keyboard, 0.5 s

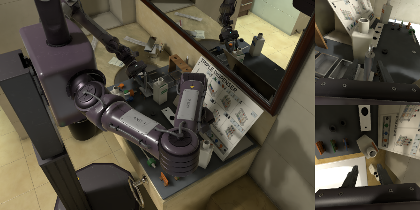R 186 850 615, 30 95 -5, 83 -24 51, 46. L -46 984 1070, 63 47 -62, -70 -1 -71, 46. Base. Camera 1080, 1 73 68, 100 -1 0

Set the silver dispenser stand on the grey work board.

L> x40
